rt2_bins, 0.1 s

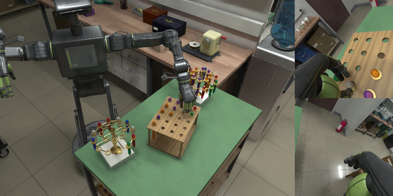R 397 -297 414, -1 0 -100, 100 0 -1, 96, tips 15 -12 123, 21 106 124, 4 106 125, -13 107 122, -28 104 102. L 510 485 185, 0 -1 -100, -99 -13 0, 23, tips 15 -28 124, 24 -66 126, 6 -66 126, -10 -40 66, -21 -39 59. Base. Camera 1297 84 1067, -71 18 -68, 25 97 0

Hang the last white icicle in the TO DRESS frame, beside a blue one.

0 128 128 128 128 128 128 0 128 128 128 128 128 128 128 128 128 128 128 128 128 128 128 128 128 124 128 128 128 220 128 126 128 128 130 128 128 130 128 128 128 128 128 128 128 128 128 128
